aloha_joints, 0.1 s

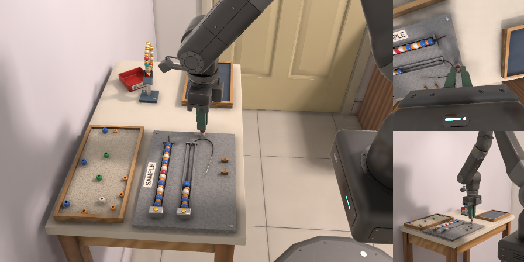R joints 10 43 99 0 37 -1, 481 -139 41, 0 0 -100, -15 -99 0, 13. Torso joints 484. Base. Camera 443 575 637, 6 -75 -66, -100 -7 0
[0.169, 0.756, 1.735, -0.001, 0.647, -0.021, 0.12, 0.484, 0.000, 0.000, 0.000]

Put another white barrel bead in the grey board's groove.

[0.169, 0.759, 1.736, -0.001, 0.643, -0.021, 0.08, 0.484, 0.000, 0.000, 0.000]
